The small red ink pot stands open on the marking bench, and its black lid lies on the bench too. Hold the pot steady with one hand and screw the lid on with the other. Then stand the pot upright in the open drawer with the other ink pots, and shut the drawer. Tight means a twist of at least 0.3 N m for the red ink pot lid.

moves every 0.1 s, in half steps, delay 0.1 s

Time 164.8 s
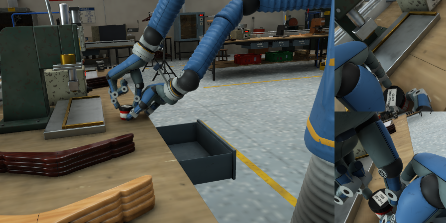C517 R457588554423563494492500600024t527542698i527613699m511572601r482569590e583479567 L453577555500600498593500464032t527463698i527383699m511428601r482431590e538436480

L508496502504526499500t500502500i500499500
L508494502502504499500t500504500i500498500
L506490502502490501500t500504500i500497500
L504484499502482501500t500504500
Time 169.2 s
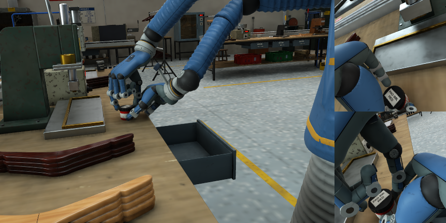C517 R457588555423563493492500600025t527542698i527613699m511573601r482569590e583479567 L453578555500600500574500567037t526467698i526379700m511430619r482436606e545464499

Li501502500
L507498498t501494499i501506499m500500497r500500497
L504498499500514500500t502489498i502512498m500501495r500500495
L502498499500534500500t502487498i502515498m500501495
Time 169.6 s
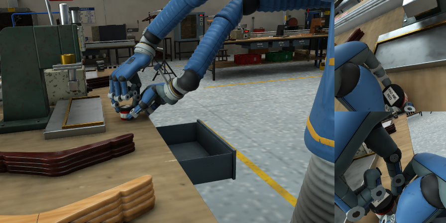C517 R457588555423563493492500600025t527542698i527613699m511573601r482569590e583479567 L453579555500600500573500568033t526464698i527381700m511430618r482435605e545465499

L502496499500552500500t501486498i502516498m500500495r500500495e492442479
L504496499500562500500m500500495r500500495
L504496499500572500500m500500495
L504496499500588500500m500500495r500499496e480426453
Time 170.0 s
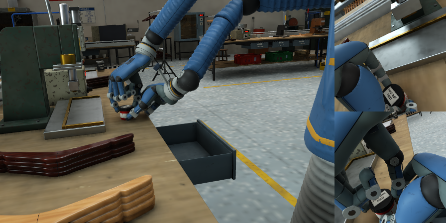C517 R457588555423563494492500600025t528542698i527613699m511573601r482569590e583479566 L453579555500600499591500541032t526464698i527382700m511430610r482435598e546451496

L504496499502606501500m500500495r500499496
L506496500502620499500m500500495r500499496
L508498500502624499500i502513498m500500496r500499496
L508496500502602499500t501493499i501506499m500500499r500500499
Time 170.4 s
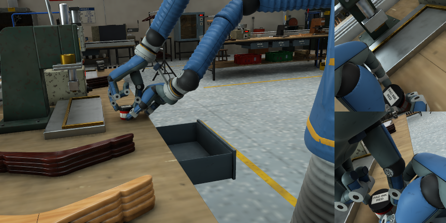C517 R457588555423563494492500600024t528542698i527613699m511573601r482569590e583479566 L453579555500600498598500480032t526464698i527382700m511430604r482434593e541438485

L508496500502566499500t500501500i500499500m500500503r500501502
Lt500502500i500499500r500501503
L508494502502506499500t500503500i500498500e473520478
L506488500502492501500t500504500i500497500e487516494
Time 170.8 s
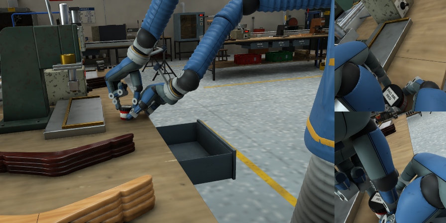C517 R457588554423563494492500600025t528542698i527613699m511573601r482569590e583479567 L453579555500600499588499453035t526466698i526380700m511430607r482435595e536436477

L504480499502482501500
L502478499501482502500
L504484499t500503500i500501500m500500504r500500504
Li500502500m500500508r500501507
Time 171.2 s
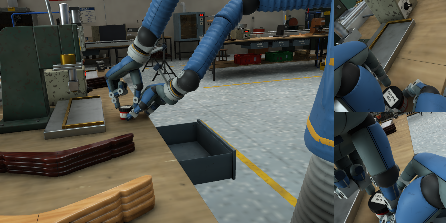C517 R457588554423563493492500600025t528542698i527613699m511573601r482569590e583479566 L453576555500600500592500461040t526469698i526377700m511430608r482435596e538434479

Lm500500509r500501509
Lt501501500m500500507r500500507
L504496501500500500500m499500505
Lr500500502
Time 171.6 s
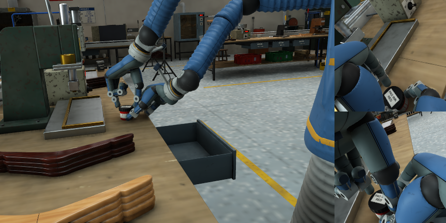C517 R457588554423563493492500600025t528542698i527613699m511573601r482569590e583479566 L453576555500600500592500462041t526472698i526379700m511431618r482435605e539434480

Lr500500501
Lm500499501r500500501
hold
hold
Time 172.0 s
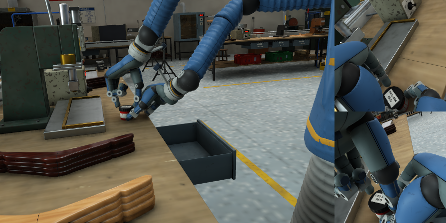C517 R457588554423563493492500600025t528542698i527613699m511573601r482569590e583479567 L453576555500600500592500462041t526472698i526379700m510430619r482436606e538434479

hold
L504496499500460500500
L504496499500418500500
L506496502500384500500e538578586
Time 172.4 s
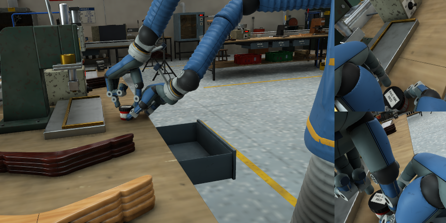C517 R457588554423563493492500600025t528542698i527613699m511573601r482569590e583479567 L453576554501600501597499477041t526472698i526379700m511430619r482435606e541435483

L507496504498374501500
L510498503498386501500
L510500501498404501500
L510500501498418501500
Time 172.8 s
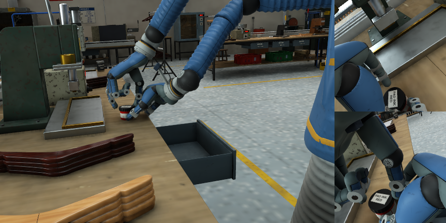C517 R457588554423563493492500600025t527542698i527613699m511573601r482569590e583479566 L452576555500600501591499541041t527472698i526379700m511430619r482435606e546448495

L511504499498434501500
L511516499498454499500
L511522497498474499500t500492500i500505500
L509516498498488499500
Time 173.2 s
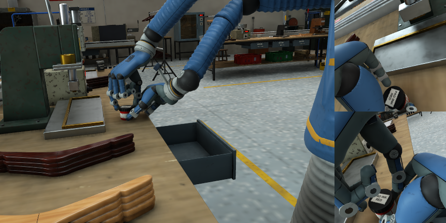C517 R457588555423563493492500600025t528542698i527613699m511573601r482569590e583479567 L453578555500600500575500566039t526470698i526380700m511430619r482435606e546463499

Li500505500
Lt501494499i501506499m500500499r500500499
L504498499500510500500t501485497i502516497m500500495r500500496
L504500501500530500500t502476495i503525495m500501495r500500495e492478485
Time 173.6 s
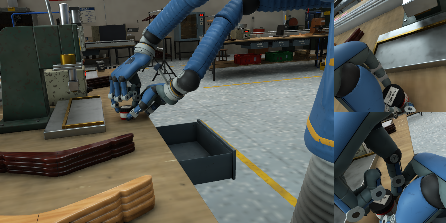C517 R457588555423563493492500600025t527542698i527613699m511573601r482569590e583479567 L453579555500600499574500567032t527464698i527381700m511430618r482435605e546466499

L502498501502548501500t502475495i503526495m500500495r500500495
L504498499502560501500t502474494i504527495m500500495r500500495
L504498499502568501500m500500495r500500495
L504498499500586500500m500500495r500499496e482428460
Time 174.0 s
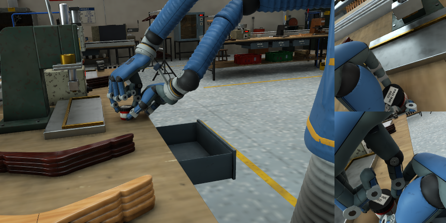C517 R457588555423563494492500600025t528542698i527613699m511573601r482569590e583479566 L453579555500600500590500543031t526463698i526382699m511430611r482435598e546452496

L504498501500604500500t503475494i504526495m500500495r500499496
L506498500500616500500t503476495i504525495m500500495r500499496
L508498500502620499500t502477495i503523496m500500495r500499496e437458409
L510498501502608499500t501486498i502514498m500500498r500500499
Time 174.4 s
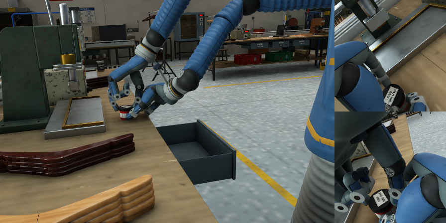C517 R457588555423563494492500600024t528542698i527613699m511573601r482569590e583479566 L452579554500600498599500485031t526463698i526382699m511430604r482434593e543439487

L510498501502574499500t500498500i500503500m500500502r500500502
L508496502t500501500i500499500m500500504
L508496502502510499500t500502500i500498500m500500503
L506492502502496499500t500504500i500497500
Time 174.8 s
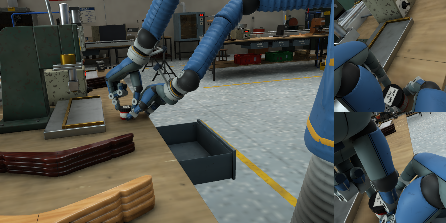C517 R457588555423563494492500600025t528542698i527613699m511573601r482569590e583479567 L453579555500600499589500454033t525465698i526380700m511430606r482434595e536436478

L504482499502486499500
L502478499502468501500
L502480501500434500500t500504500i500501500m500500504r500501504
L504488501499400502500t501504500i500502500m500500508r500501508e540554578
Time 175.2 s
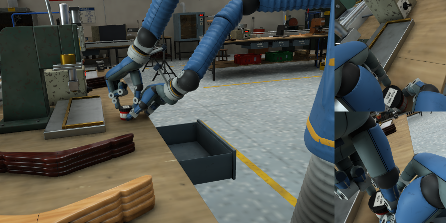C517 R457588554423563493492500600025t528542698i527613699m511573601r482569590e583479566 L453577555500600500593500463038t525468698i526377700m511430607r482434595e540435481

L503494503498378501500t501503500m500500509r500501509
L506496502498376501500m500500507
L510498501498392501500r500500504
L512498501498408501500m500499503
